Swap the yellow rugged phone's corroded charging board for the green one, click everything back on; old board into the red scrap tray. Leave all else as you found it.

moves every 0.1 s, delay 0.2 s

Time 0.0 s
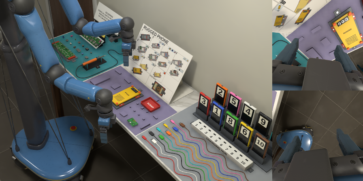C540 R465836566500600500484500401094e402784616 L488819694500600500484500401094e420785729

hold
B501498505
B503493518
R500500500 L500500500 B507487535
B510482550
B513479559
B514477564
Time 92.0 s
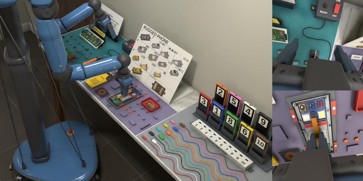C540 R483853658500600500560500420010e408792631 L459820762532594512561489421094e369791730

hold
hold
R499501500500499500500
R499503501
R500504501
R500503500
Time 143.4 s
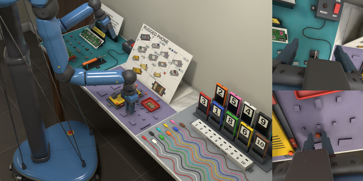C540 R491857628500600500560500420022e411791628 L459820762532594512561489421094e369791730

hold
R500500500
hold
R500500500500500501478
hold
R500500500500500500500
hold
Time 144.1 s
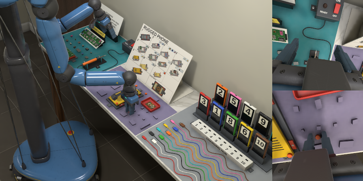C540 R491858628500600500560500420022e412791628 L459820762532594512561489421094e369791730

hold
hold
R500498500
R499488501
R495479504
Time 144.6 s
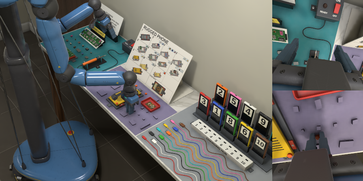C540 R491858628500600500560500420012e412791628 L459820762532594512561489421094e369791730

R483480515
R469485527
R462492533
R460498534
R462500533
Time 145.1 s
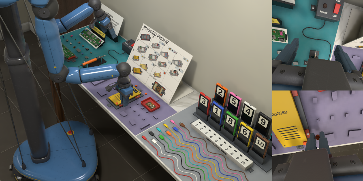C540 R482849637500600500560499420012e404792628 L459820762532594512561489421094e369791730

R467501529
R476504522
R485506514
R492504507
hold
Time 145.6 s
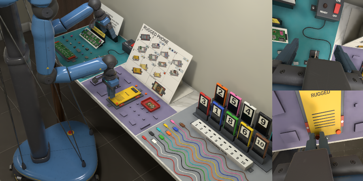C540 R465850652500600500560500420012e390791624 L459820762532594512561489421094e369791730

hold
hold
R500502500
R500503500
R500504500
R500505500
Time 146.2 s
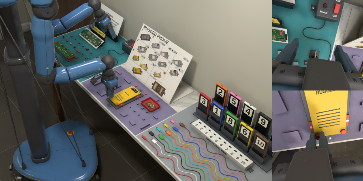C540 R464851653500600500560500420012e390791623 L459820762532594512561489421094e369791730

R500510500
R500514500
R499515500
R499513499
R499506499
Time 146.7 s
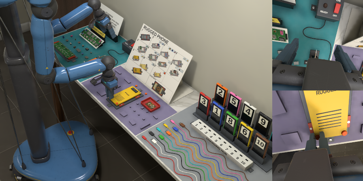C540 R464853653501600500560500420012e390791623 L458820762532594512560489421094e369791730

R499500499
R499499500
hold
hold
hold
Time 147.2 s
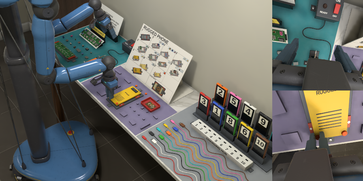C540 R464853653500600500560500420012e389791623 L459820763532594512561489421094e369791730

R500499500500500500510
hold
hold
hold
hold
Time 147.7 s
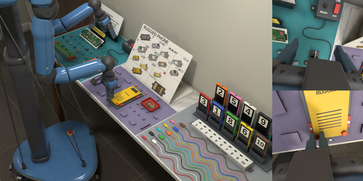C540 R464853653500600500560500420012e389791623 L459820762532594512561489421094e369791730

hold
R501499500
R509494503
R520490506
R536493510
R548498514
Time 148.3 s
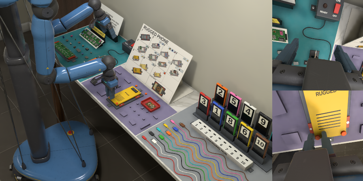C540 R465852654500600500560500420022e391791624 L458820762532594512561489421094e369791730

R553499516
R554499516
R554499516
R552500515
R548502514
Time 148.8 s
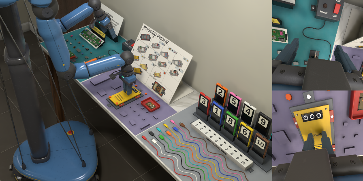C540 R491850661500600500560500420022e416791633 L459820762532594512561489421094e369791730

R541504512
R526510508
R512514504
R503509501
hold
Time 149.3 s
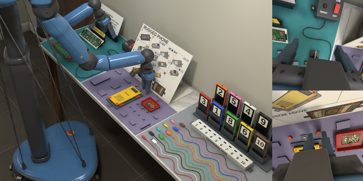C540 R515853668499600500560500420022e440782642 L459820763532594512561489421094e369791730

hold
hold
R500504500
R501508500
R500508500
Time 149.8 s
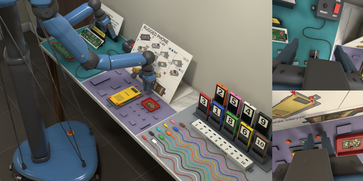C540 R515855668500600500560500420022e441782642 L458820762532594512561489421094e369791730

R500505500
R500502500
hold
hold
R500500500500500500478
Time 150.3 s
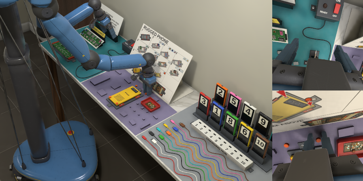C540 R516858668500600500560500420022e442781642 L459820762532594512561489421094e369791730

hold
hold
hold
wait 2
R500495500500502500500
R499488500500506500500
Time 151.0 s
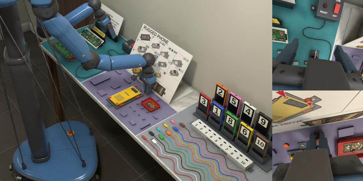C540 R516858668500600500560500420012e442781642 L459820762532594512561489421094e369791730

R497483499500510500500
R494482497500514500500
R489486495500517500500
R484492493500518500500
R483498492500516501500
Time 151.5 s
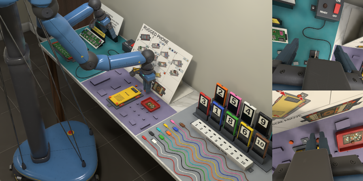C540 R514852667500600500548500412012e439783641 L459820762532594512561489421094e369791730

R486504493500514501500
R491505496500510500500
R496503498
hold
hold
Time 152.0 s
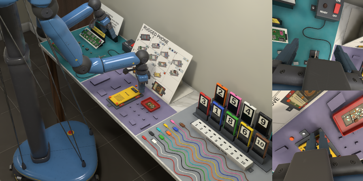C540 R507851664500600500522500402012e431786638 L459820762532594512561489421094e369791730

R500501500
R500502500
R500503500
R500505500
R499511500
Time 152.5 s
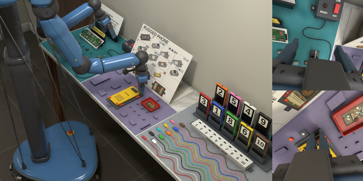C540 R507852664500600500521500402012e431786638 L459820762532594512561489421094e369791730

R499515500
R499516500
R499514500
R499508500
R499502500
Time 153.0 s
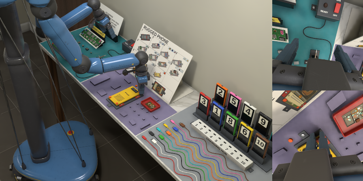C540 R507853664501600500521500402012e432786639 L458820762532594512560489421094e369791729

R499500500
hold
hold
hold
R500500500500500500511
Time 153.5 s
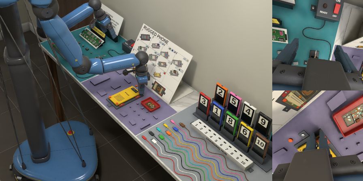C540 R507853664500600500521500402012e431787638 L459820762532594512561489421094e369791730

hold
hold
hold
R499499502
R498494508500495500500
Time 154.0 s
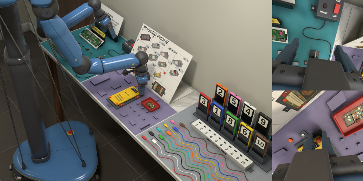C540 R507853664500600500521500402023e431786638 L459820763532594512561489421094e369791730

R496489517500490500500
R494492528500486500500
R493497535500483500500
R492501536500482500500
R493505534500482500500
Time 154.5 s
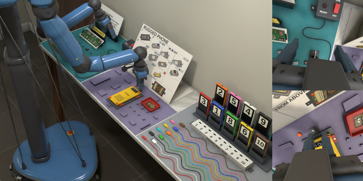C540 R504850673500600500537500407023e431786641 L459820762532594512561489421094e369791730

R495511523500486500500
R498513511501491500500
R499509503501495500500
hold
hold
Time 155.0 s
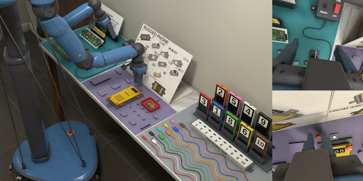C540 R502855686500600500560500420023e433784647 L459820763532594512561489421094e369791730

hold
R500504500
R500508500
R500507499
R500505500
hold
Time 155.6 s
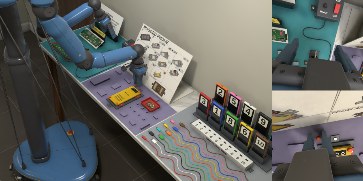C540 R502857686500600500561500420023e433784647 L459820762532594512561489421094e369791730

hold
hold
R500500500500500500478
hold
hold
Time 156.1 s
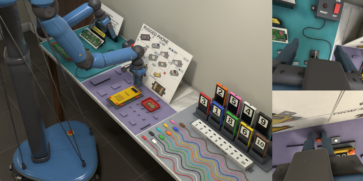C540 R502858686500600500561500420023e434784647 L459820762532594512561489421094e369791730

hold
hold
hold
R500495500500498500500
R499488499500494500500
R497483497500490500500
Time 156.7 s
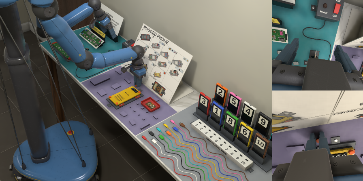C540 R502858686500600500561500420012e434784647 L459820762532594512561489421094e369791730

R496482495500486500500
R493485492500483501500
R489491488500482501500
R488499486500484500500
R490505488500487500500
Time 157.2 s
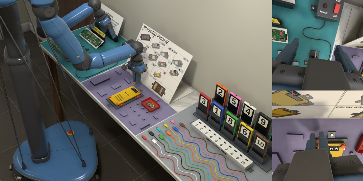C540 R500850684500600500576500436012e430786645 L459820762532594512561489421094e369791730

R493506493500491500500
R497503497499496500500
hold
R500500501500500500500
hold
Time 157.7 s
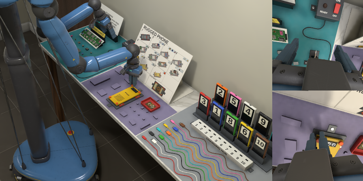C540 R495851679500600500588500453012e425788641 L459820762532594512561489421094e369791730

R500500500
R500501500
R500503500
R500504500
R500507500
